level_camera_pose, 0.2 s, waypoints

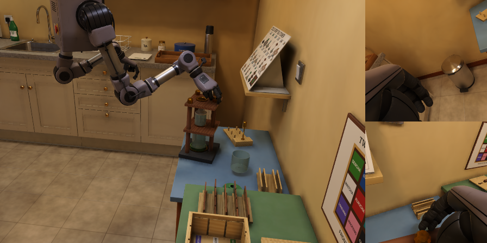R 177 485 1391, 37 90 25, 58 -1 -82, 27, tips 5 28 123, 22 65 125, 5 77 128, -12 43 56, -28 40 51. L -292 542 1867, 0 100 6, -89 2 -45, 31, tips 15 -24 125, 23 -70 125, 5 -69 125, -11 -40 66, -27 -37 59. Base. Camera 792, 2 40 91, 100 -5 0
R544621598537590525558499418027t500500500i500500500m500500500r500500500l500500500 L427636717500600506411502455031t500500500i500500500m500500500r500500500l500500500 B500500500

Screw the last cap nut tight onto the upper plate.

R544622598536590525557500418032t502497500i500503500m500500499 Li500501500r500499500l500500499
